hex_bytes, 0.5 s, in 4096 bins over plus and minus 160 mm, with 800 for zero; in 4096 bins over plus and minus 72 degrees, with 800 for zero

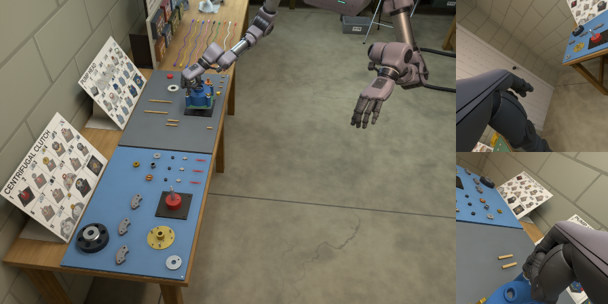R -187 1078 1496, -24 96 -16, -81 -29 -52, 0, tips 21 43 81, 20 43 123, 5 43 74, -11 40 66, -27 38 60. L 452 805 971, 0 94 -33, 77 21 61, 96, tips 15 12 123, 26 -105 124, 5 -106 125, -16 -106 122, -40 -102 103. Base. Camera 1213, 0 70 71, 100 0 0

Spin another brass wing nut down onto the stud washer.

6FD8687DC800800800FFF800800800800800800800800800800800800800800800800800800800800800000800800800800800800800800800800800800800800800800800800
